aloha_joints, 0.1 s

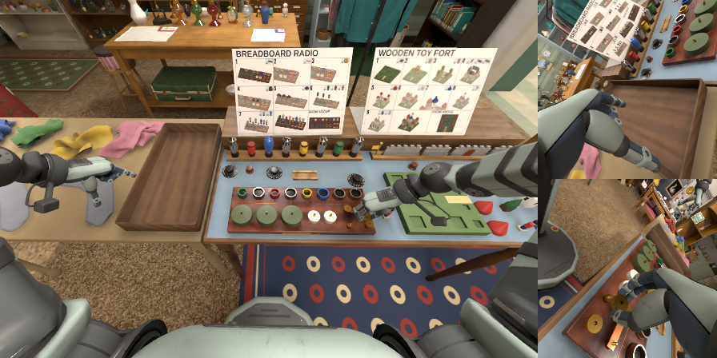R joints 139 30 -18 110 -29 -38 -107, 395 -280 854, 0 0 -100, 0 100 0, 18, tips 12 25 104, 20 56 105, 6 54 104, -8 35 48. L joints 150 11 -58 116 -62 -18 -54, 402 386 976, 0 0 -100, -86 50 0, 61, tips 12 11 103, 13 -89 104, 5 -36 62, -9 -34 55. Torso joints 671. Base. Camera 125 1 1397, 59 1 -80, 2 -100 0
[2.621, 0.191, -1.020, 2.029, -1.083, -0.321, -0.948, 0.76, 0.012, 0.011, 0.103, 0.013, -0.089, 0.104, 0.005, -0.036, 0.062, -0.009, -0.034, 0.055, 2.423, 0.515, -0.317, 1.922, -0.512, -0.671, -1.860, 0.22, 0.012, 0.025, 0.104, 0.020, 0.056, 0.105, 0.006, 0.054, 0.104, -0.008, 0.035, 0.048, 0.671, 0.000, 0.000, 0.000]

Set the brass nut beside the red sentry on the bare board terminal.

[2.621, 0.190, -1.020, 2.031, -1.083, -0.320, -0.948, 0.76, 0.012, 0.011, 0.103, 0.013, -0.090, 0.104, 0.005, -0.036, 0.062, -0.009, -0.034, 0.055, 2.386, 0.484, -0.249, 1.958, -0.492, -0.600, -1.840, 0.04, 0.014, 0.038, 0.100, 0.019, 0.048, 0.103, 0.005, 0.048, 0.102, -0.008, 0.036, 0.047, 0.671, 0.000, 0.000, 0.000]
